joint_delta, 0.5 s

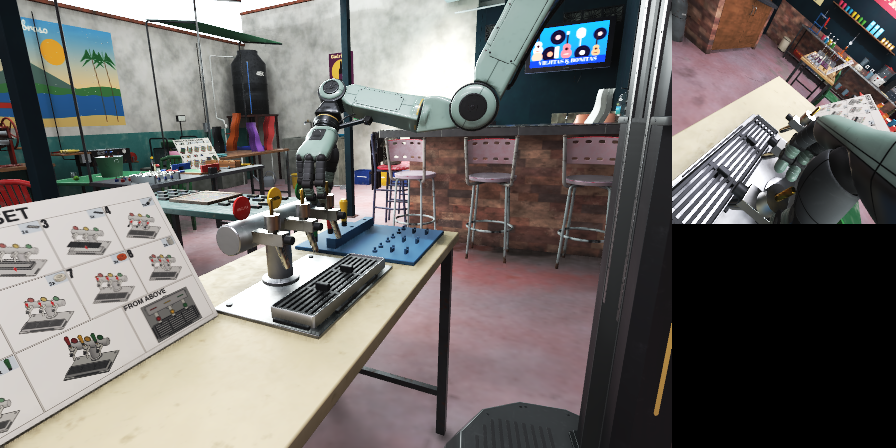R joints 5 19 85 37 -100 -81, 581 82 979, 1 0 -100, 10 100 0, 43, tips 9 21 148, 30 83 150, 8 84 150, -13 48 80. Torso joints 824. Base. Camera 259 948 1149, 31 -92 -25, -95 -31 -4

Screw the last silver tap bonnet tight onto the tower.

R520501490502492489491t512508500i500500500r500500499 B500500501
